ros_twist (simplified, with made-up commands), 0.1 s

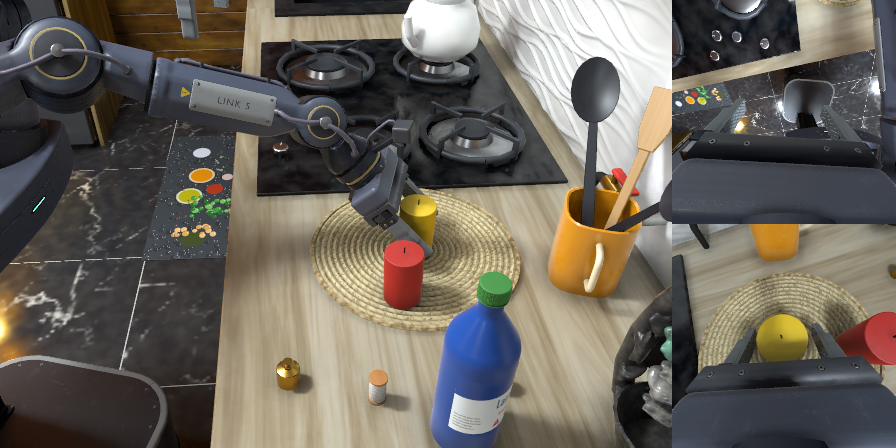R 740 138 44, 71 0 -71, 1 -100 0, 79. L 391 264 283, 0 0 -100, 0 -100 0, 110. Camera 761 -578 628, -16 76 -63, 98 21 0

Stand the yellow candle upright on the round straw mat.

right_twist: {linear: {x: 0.000, y: 0.001, z: 0.061}, angular: {x: 0.00, y: 0.00, z: 0.00}}
right_gripper: {position: 0.079}
left_twist: {linear: {x: 0.000, y: 0.000, z: 0.000}, angular: {x: 0.00, y: 0.00, z: 0.00}}
left_gripper: {position: 0.110}
